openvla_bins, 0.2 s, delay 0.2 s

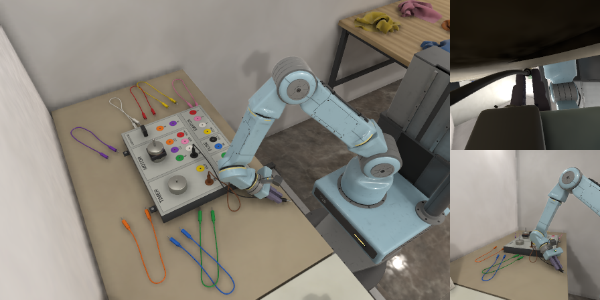R 173 159 1067, 78 52 35, 20 -73 65, 10. Base. Camera 918, -2 -67 -74

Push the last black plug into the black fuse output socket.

126 119 118 129 124 127 0 128 128 128
